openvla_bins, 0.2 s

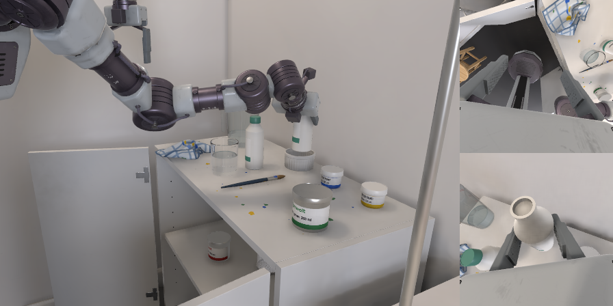R 208 -91 1007, 37 31 88, 89 14 -43, 53. L -286 -270 1029, 0 95 31, 95 10 -30, 104. Camera 1176, 0 -95 -31

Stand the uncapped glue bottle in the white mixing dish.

129 122 152 128 114 124 107 128 128 128 128 128 128 255
